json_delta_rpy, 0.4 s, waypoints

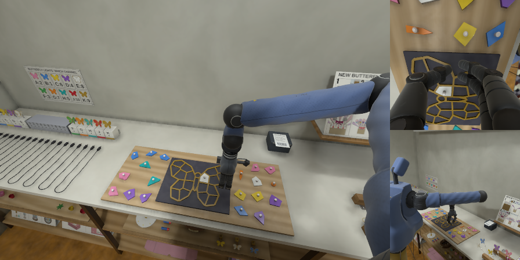R 579 -314 75, 1 0 -100, -87 49 0, 13, tips 0 -18 177, 15 17 178, -15 17 178. Head -17 38. Camera 139 -33 784, 75 -23 -62, -29 -96 0

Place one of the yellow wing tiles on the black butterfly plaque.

{"arm": {"position": {"x": -55.3, "y": -54.5, "z": 0.1}, "rotation": {"roll": -0.5, "pitch": -0.1, "yaw": -3.1}, "grip": 0.09, "thumb": {"thumb_x": 0.0, "thumb_y": -0.5, "thumb_z": 0.1}, "index": {"index_x": 0.0, "index_y": -0.4, "index_z": 0.5}, "middle": {"middle_x": 0.0, "middle_y": 0.1, "middle_z": 0.0}}}
